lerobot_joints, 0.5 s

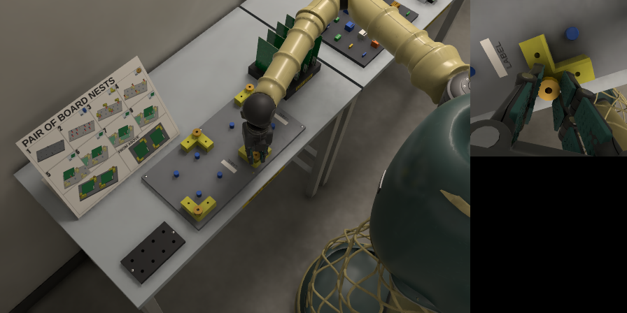R joints 84 42 84 126 -99 -84 -39, 555 -73 55, 0 0 -100, -84 -55 0, 23. Torso joints 711. Base. Camera 323 639 1317, 20 -46 -86, -92 -39 0
{"j1.pos": 84.1, "j2.pos": 42.4, "j3.pos": 83.8, "j4.pos": 126.4, "j5.pos": -99.3, "j6.pos": -84.3, "j7.pos": -38.5, "grip.pos": 21, "t1.pos": 711.0, "forward.pos": 0.0, "left.pos": 0.0, "turn_left.pos": 0.0}

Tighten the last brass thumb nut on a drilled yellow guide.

{"j1.pos": 84.2, "j2.pos": 42.7, "j3.pos": 83.8, "j4.pos": 126.7, "j5.pos": -99.3, "j6.pos": -84.2, "j7.pos": -38.0, "grip.pos": 30, "t1.pos": 711.0, "forward.pos": -0.1, "left.pos": 0.0, "turn_left.pos": 0.0}
